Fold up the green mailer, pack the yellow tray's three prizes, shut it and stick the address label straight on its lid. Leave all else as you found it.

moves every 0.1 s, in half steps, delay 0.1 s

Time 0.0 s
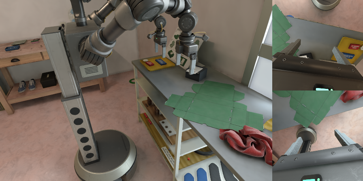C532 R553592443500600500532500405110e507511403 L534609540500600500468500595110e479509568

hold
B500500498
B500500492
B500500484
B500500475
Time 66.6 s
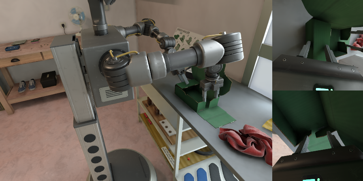C532 R596648454510599503597490523061e576554398 L572646499546583468516457411048e516567574

hold
hold
hold
hold
L502512498511492507500
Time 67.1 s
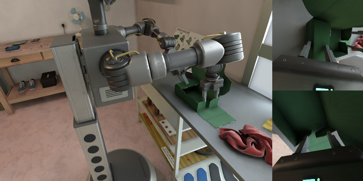C532 R596648454510599502597490523061e576554398 L572646499546583469516458411045e516567574

L499520496524484511494
L504528499532482514500e566464410
L511530505534484513492e560470407
L520534513534486511500
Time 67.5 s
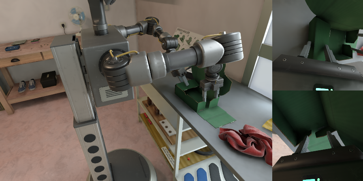C532 R596648454510599502597490523061e576554398 L572649499543589483525470408044e524563564

L522542515532488510497
L525542517527488506500
L525540517523490503500
L522534513517492504500
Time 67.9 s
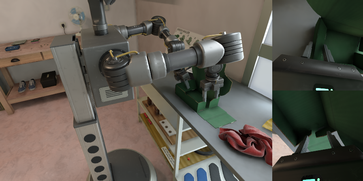C532 R596648453510599502597490523061e576554398 L575655501538592505535491407034e532562549

L518528512513494504493
L510520515
L504516514504500499490
L502510516502500498487
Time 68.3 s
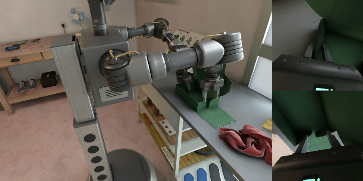C532 R596648453510599502597490522061e576554398 L578660503536592515539500408028e535564542

L502506512501500496491
L501502510505498495493
L503498506505498491500
L505496505507498489500
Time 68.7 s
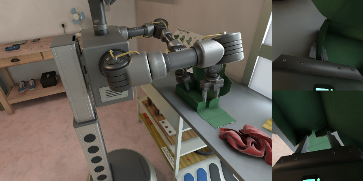C532 R596648454510600502597490523061e576554398 L577660505537592515538500407009e534565544

L507494505506498487500
L507490505506498485497
L507490505506496485506
hold
